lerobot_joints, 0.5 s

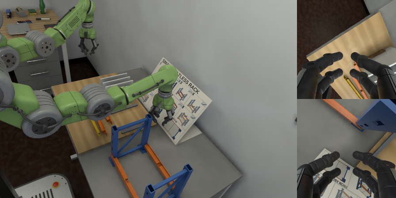R joints -4 33 37 31 135 121 15, 659 -167 163, 4 -6 -100, -60 80 -7, 24, tips 19 -20 146, 18 20 146, -18 20 146, -18 -20 146. L joints 27 8 67 41 113 157 -127, 518 414 238, 0 0 -100, 84 -55 0, 14, tips 18 15 147, 18 -15 147, -18 -14 147, -18 15 146. Torso joints 778. Base. Camera 176 -666 872, 46 60 -65, 85 -51 13
{"right_j1.pos": -4.4, "right_j2.pos": 32.6, "right_j3.pos": 36.6, "right_j4.pos": 31.0, "right_j5.pos": 134.8, "right_j6.pos": 121.5, "right_j7.pos": 15.0, "right_grip.pos": 19, "right_thumb_x.pos": 18.5, "right_thumb_y.pos": -20.0, "right_thumb_z.pos": 146.5, "right_index_x.pos": 18.4, "right_index_y.pos": 19.6, "right_index_z.pos": 146.1, "right_middle_x.pos": -18.4, "right_middle_y.pos": 19.9, "right_middle_z.pos": 146.3, "right_ring_x.pos": -18.4, "right_ring_y.pos": -19.6, "right_ring_z.pos": 146.4, "left_j1.pos": 26.5, "left_j2.pos": 7.7, "left_j3.pos": 67.4, "left_j4.pos": 41.0, "left_j5.pos": 112.8, "left_j6.pos": 156.5, "left_j7.pos": -127.0, "left_grip.pos": 11, "left_thumb_x.pos": 18.4, "left_thumb_y.pos": 15.4, "left_thumb_z.pos": 146.9, "left_index_x.pos": 18.4, "left_index_y.pos": -14.8, "left_index_z.pos": 146.9, "left_middle_x.pos": -18.4, "left_middle_y.pos": -14.4, "left_middle_z.pos": 146.6, "left_ring_x.pos": -18.4, "left_ring_y.pos": 14.7, "left_ring_z.pos": 146.4, "t1.pos": 778.1, "forward.pos": 0.0, "left.pos": 0.0, "turn_left.pos": 0.0}

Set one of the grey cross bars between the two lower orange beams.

{"right_j1.pos": -13.4, "right_j2.pos": 26.8, "right_j3.pos": 30.3, "right_j4.pos": 40.9, "right_j5.pos": 137.5, "right_j6.pos": 121.3, "right_j7.pos": 53.7, "right_grip.pos": 19, "right_thumb_x.pos": 18.5, "right_thumb_y.pos": -19.5, "right_thumb_z.pos": 146.7, "right_index_x.pos": 18.4, "right_index_y.pos": 19.2, "right_index_z.pos": 146.1, "right_middle_x.pos": -18.4, "right_middle_y.pos": 19.4, "right_middle_z.pos": 146.2, "right_ring_x.pos": -18.4, "right_ring_y.pos": -19.9, "right_ring_z.pos": 146.5, "left_j1.pos": 26.5, "left_j2.pos": 7.8, "left_j3.pos": 67.3, "left_j4.pos": 41.0, "left_j5.pos": 112.8, "left_j6.pos": 156.5, "left_j7.pos": -126.9, "left_grip.pos": 11, "left_thumb_x.pos": 18.4, "left_thumb_y.pos": 15.3, "left_thumb_z.pos": 146.9, "left_index_x.pos": 18.4, "left_index_y.pos": -14.6, "left_index_z.pos": 146.5, "left_middle_x.pos": -18.4, "left_middle_y.pos": -14.6, "left_middle_z.pos": 146.3, "left_ring_x.pos": -18.4, "left_ring_y.pos": 14.4, "left_ring_z.pos": 146.4, "t1.pos": 778.1, "forward.pos": 0.0, "left.pos": 0.0, "turn_left.pos": 0.0}
